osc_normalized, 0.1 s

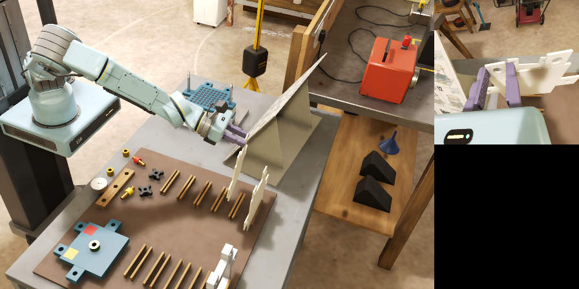R 774 -64 229, 96 9 -28, 11 -99 6, 27. Base. Camera 1027 -869 962, -28 69 -66, 91 40 4

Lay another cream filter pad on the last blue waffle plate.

[-0.057, 0.084, 0.092, -0.071, 0.070, 0.103, 1.00, 0.000, 0.000, 0.000]
